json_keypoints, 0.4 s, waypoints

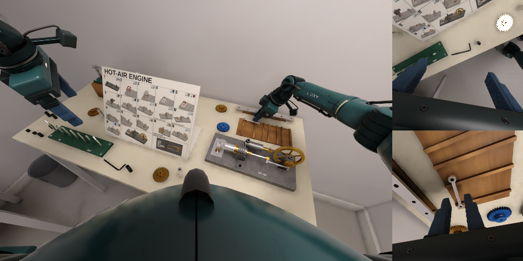R 618 -290 51, 15 31 -94, -90 43 0, 22. L 392 309 314, 17 -1 -99, -86 -49 -15, 95. Base. Head 0 50. Camera 106 0 560, 64 0 -77, 0 -100 0
{"right": {"points": [599.4, -326.9, 163.4, 636.6, -298.9, 50.8, 598.5, -280.8, 50.6]}, "left": {"points": [371.8, 309.6, 431.9, 342.9, 280.5, 305.2, 441.6, 337.4, 322.0]}, "base": [0.0, 0.0, 0.000], "head": [0.001, 0.874]}

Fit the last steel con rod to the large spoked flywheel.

{"right": {"points": [605.8, -316.4, 133.9, 642.5, -288.7, 21.1, 604.6, -270.3, 21.1]}, "left": {"points": [372.4, 309.8, 431.8, 343.5, 280.6, 305.2, 442.3, 337.5, 321.9]}, "base": [-0.3, -0.1, 0.000]}
